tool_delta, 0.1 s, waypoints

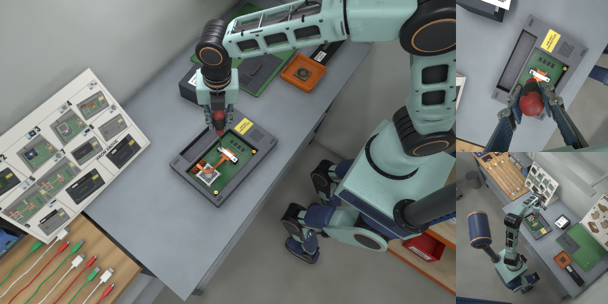R -22 693 439, 0 100 0, 100 0 3, 31. Base. Camera 884, 0 89 45, 100 0 0

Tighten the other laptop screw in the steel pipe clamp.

R500500499500500442470 B500500500
